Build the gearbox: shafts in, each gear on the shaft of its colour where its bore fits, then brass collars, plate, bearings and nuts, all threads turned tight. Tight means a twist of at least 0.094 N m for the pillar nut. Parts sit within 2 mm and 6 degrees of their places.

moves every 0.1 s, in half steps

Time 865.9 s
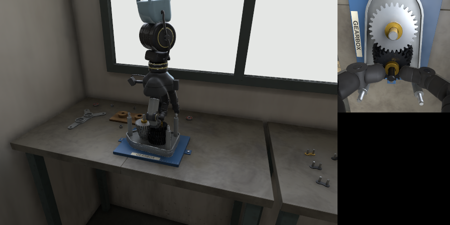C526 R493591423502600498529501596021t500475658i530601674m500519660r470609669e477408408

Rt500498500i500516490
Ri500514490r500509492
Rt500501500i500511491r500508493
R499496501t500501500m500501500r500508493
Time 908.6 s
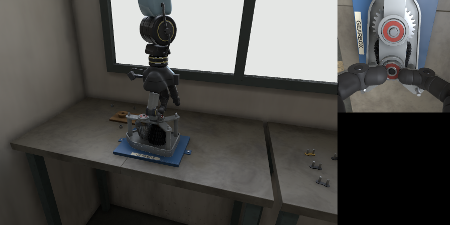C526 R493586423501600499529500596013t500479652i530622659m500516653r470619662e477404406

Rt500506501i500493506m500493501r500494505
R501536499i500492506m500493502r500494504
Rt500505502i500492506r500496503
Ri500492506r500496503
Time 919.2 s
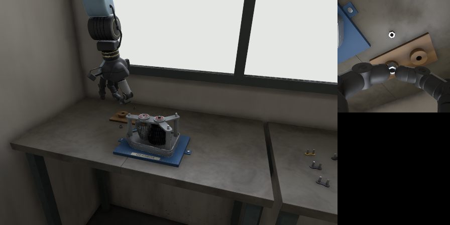C526 R455586456509599514437495578006t500483658i530596676m500512660r470594676e437408415

R541464402499568499500
R542468403497568500500
R544476405497566500500
R536486419497556500500
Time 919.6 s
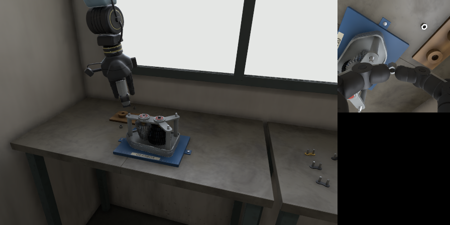C526 R463580439514599509475495597006t500483658i530594677m500512660r470594676e437399411

R524494441499540499500
R513498468499522499500
R505500488
hold
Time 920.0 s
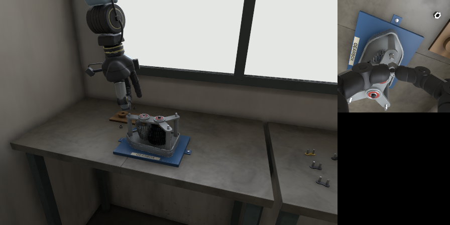C526 R466579431516599506494495600006t500483658i530594677m500512660r470594676e438397411

hold
R500514500
R500524500
R499526499
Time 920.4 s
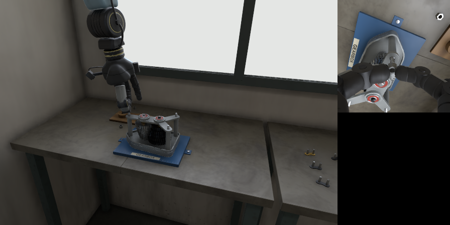C526 R466582431516599505494496600006t500483658i530594677m500512660r470594676e438400412

R499518501
R500514500
R500514500
hold
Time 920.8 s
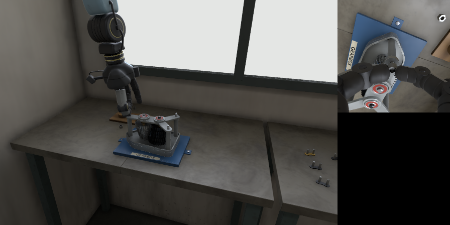C526 R466585431516599505494496600006t500483657i530594677m500512659r470594676e439403413

R500504500
hold
hold
R500502500500514500500
R500502500500526500500t500503499m500496498
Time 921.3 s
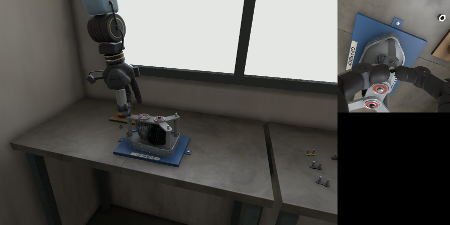C526 R466585431516599505497496600006t500483657i530594677m500512660r470594676e438403413

R500502500500520500500t500501500m500498500
R500502500500508500500t500499500m500501500
hold
Rt500498500
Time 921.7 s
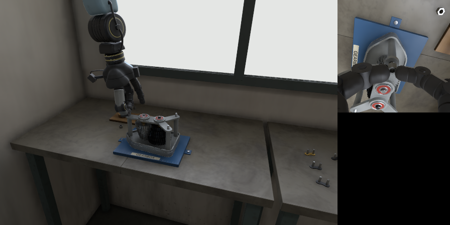C526 R466585431516599503506496600007t500482657i530594677m500512659r470594676e436404413

Rt500498500m500502500
Rt500496500i500502499m500504500r500502499
Rt500496500m500505500
Rt500498500i500511494r500511495
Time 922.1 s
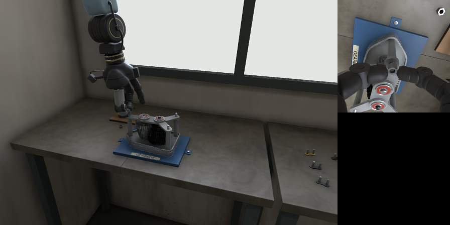C526 R466586431516599503506496600013t500479657i530595676m500516659r470595675e436404413

Rt500500501i500517491r500519490
R500502500500502503500t500501500i500520488r500517490
R501508499499514510500i500516489r500516489
R506514497498526517500i500512491m500501501r500513490
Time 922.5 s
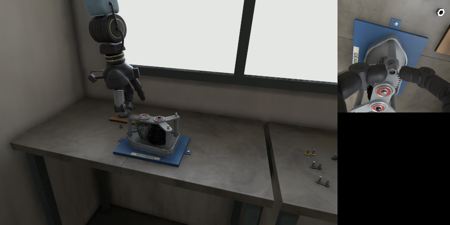C526 R466586431514599503509496599016t500479658i530615665m500518660r470614665e439404413

R511510497497532521500i500509492e592504494
R512504492498530523500i500506495r500506495e600500488
R510500477499520516500e587494485
R507500460r500502498e570492486
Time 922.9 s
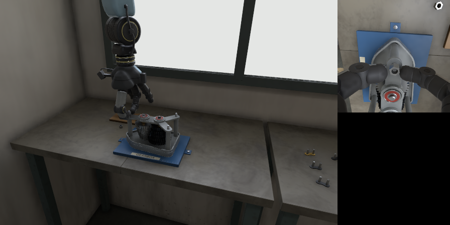C526 R468588429501600500529500596016t500479657i530621660m500519660r470623658e456404412

R507500460i500505496r500501499e552494488
R512498475e535496491
R520500526i500503497m500496498e492506503
R527500571e457514515
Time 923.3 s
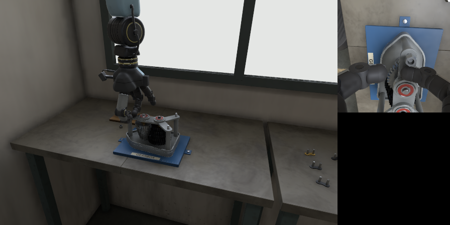C526 R470588424500600500529500596017t500479657i530624657m500519661r470624657e463404410

R514500567m500499499e451514515
R494500530e468506509
R468500490e482498502
R450498481t500500501e480492501
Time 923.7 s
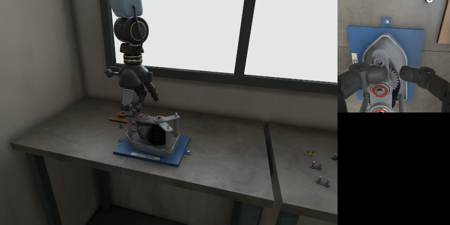C526 R471588433500600499529500596016t500479657i530625657m500518660r470624657e456405412

R449500502e463498504
R469500537501500499500t500502500e449506508
R485500543e455508508
R491500524e468506506
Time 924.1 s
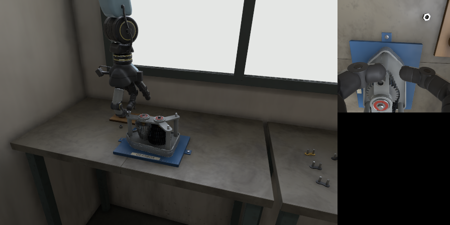C526 R463588437500600500529500596017t500477659i530625657m500518660r470624657e448406413

R482500470t500503498e506492497
R474500425t500501499e539482490
R486498433
R507498469
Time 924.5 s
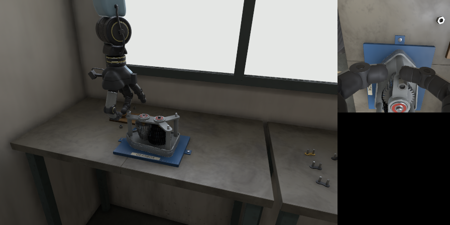C526 R460588427501600500529500596015t500480658i530625657m500518660r470624657e453404412

R531500507
R548502519
R545500498m500501501
R530500465
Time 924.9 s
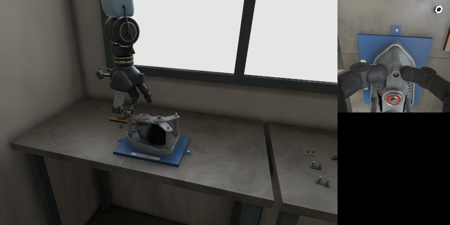C526 R467588429501600500528500596017t500480658i530625657m500520660r470624657e457404412

R514498458
R512500475
R520500529m500497499
R527500571
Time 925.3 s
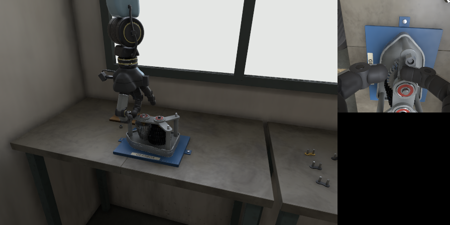C526 R470588425500600500529500596016t500480658i530625657m500519660r470624657e463404410

R514498567
R493500529
R468500490
R450500481
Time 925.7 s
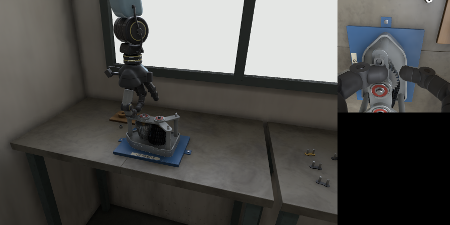C526 R471588433500600500529500596015t500480657i530625657m500518660r470624657e456405412

R449500502
R468500535t500501500
R485500543
R490500526t500503499
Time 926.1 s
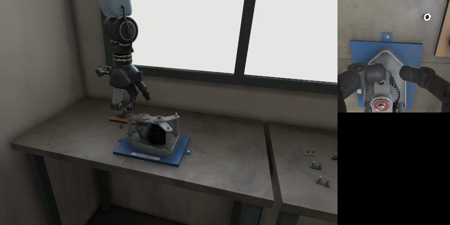C526 R463588437500600500529500596018t500477659i530625657m500518660r470624657e449406413

R480500471t500503499
R474500425
R487498431t500501500
R507498469
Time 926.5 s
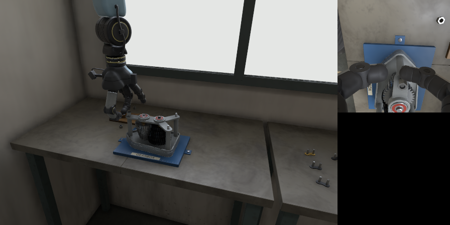C526 R460588429500600500529500596015t500480658i530625657m500518660r470624657e453404412

R531500507t500499500
R548500519m500501500
R547500499
R531500466
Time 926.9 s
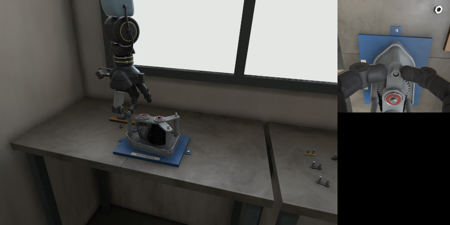C526 R467588429501600500528500596018t500479658i530625657m500520661r470624657e457404412

R514500458
R510498474m500497499
R520500529m500496499
R529500572m500498499e454516515
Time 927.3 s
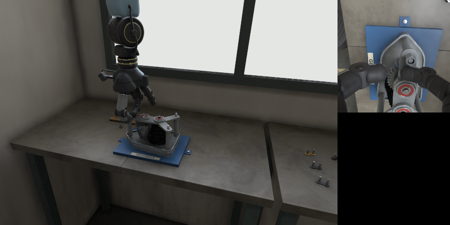C526 R470588424500600500529500596017t500479658i530625657m500519660r470624657e463404410

R514500567t500501500e448514515
R493500529e468506509
R468500490m500501500e482496502
R450498481e482490499
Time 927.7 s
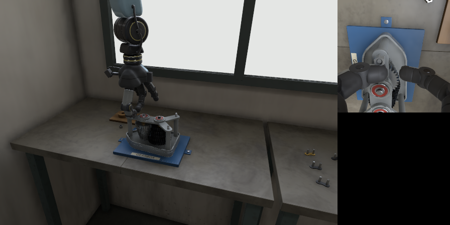C526 R471588433500600500529500596015t500479658i530625657m500518660r470624657e456405412

R448500504e463500504
R468500535e448508509
R485500543
R491500524t500503498
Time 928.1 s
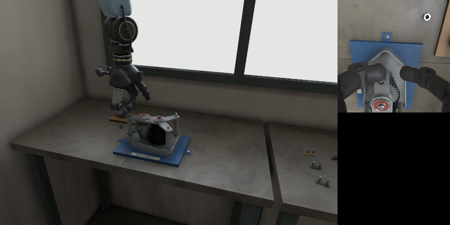C526 R463588437500600500529500596018t500478659i530625657m500519660r470624657e448406413

R482500470t500503498
R474500425t500501499
R486498433
R507498471
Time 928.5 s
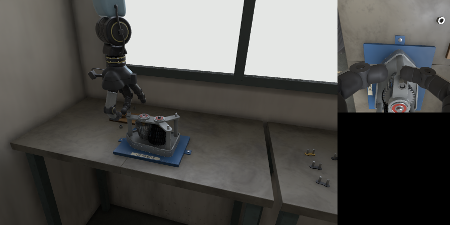C526 R460588428500600500529500596016t500480657i530625657m500519660r470624657e453404412

R533500508
R548500519
R547500496
R540498466m500501501
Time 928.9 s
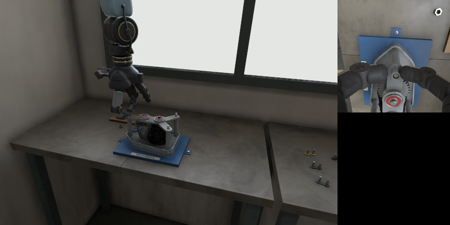C526 R466588429501600500528500596017t500480657i530625657m500520660r470624657e456404412

R518500457
R510500474m500496499
R514500529
R520500573
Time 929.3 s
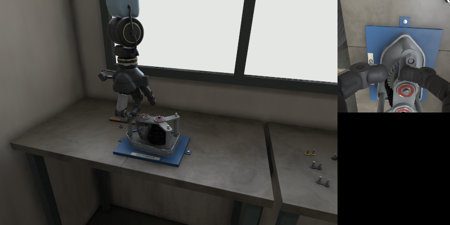C526 R470588425500600500529500596015t500480657i530625657m500519660r470624657e462404410

R501500558t500499501
R478500509
R468498487
R466500496
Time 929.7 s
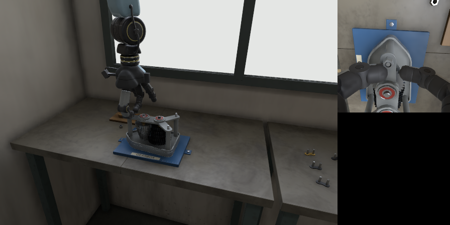C526 R469588431500600500529500596016t500479658i530625657m500518660r470624657e456405412

R477500501
R491502495
R502500491t500502499
hold
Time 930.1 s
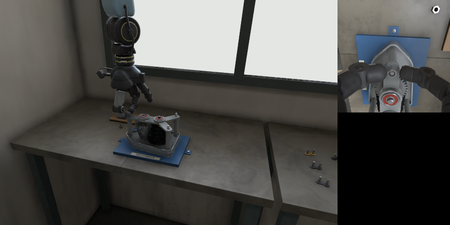C526 R466588431500600500529500596017t500478658i530625657m500518660r470624657e455405412

hold
hold
hold
hold
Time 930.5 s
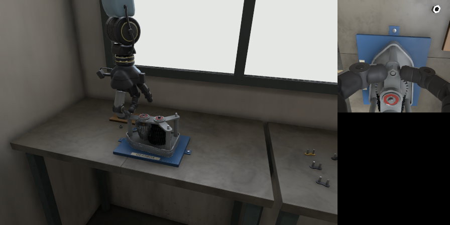C526 R466588430500600500529500596016t500479658i530625657m500518660r470624657e455405412

R506500497
R510500492
R512498475
R510498460
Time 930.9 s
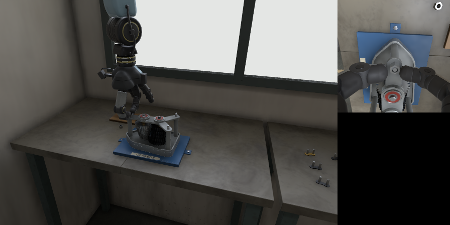C526 R468588429500600500529500596016t500479658i530625657m500519660r470624657e458404412

R508500459
R512500475
R520500529m500498499
R526500572
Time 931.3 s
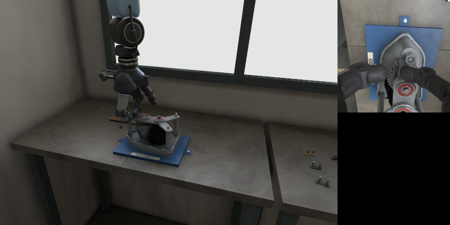C526 R471588425500600500529500596016t500479658i530625657m500518660r470624657e463404410

R514500567
R494500530
R468498490
R448498480
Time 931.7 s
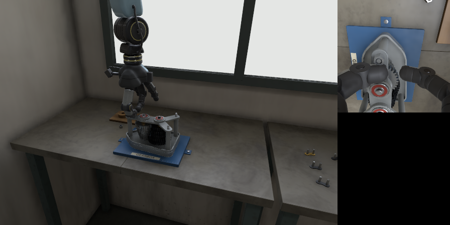C526 R471588433500600500529500596015t500480657i530625657m500518660r470624657e456405412

R449500502t500499500e461498505
R458502535t500499501e445508510
R478502545t500501500e448508510
R490500529t500504499e468506506
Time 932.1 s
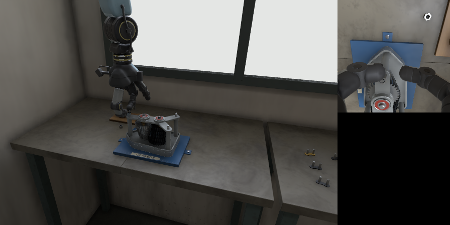C526 R463588437500600500529500596018t500477659i530625657m500518660r470624657e448406413

R487500469e508492497
R484500426
R500498443
R525498488
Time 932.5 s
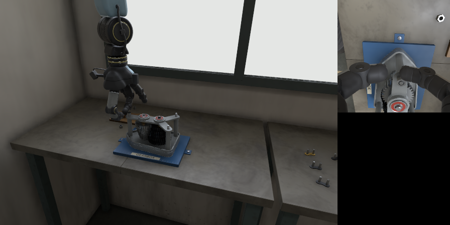C526 R461588428500600500529500596015t500479658i530625657m500518660r470624657e453404412

R537500507
R542500492m500501500
R535500470
R525500466
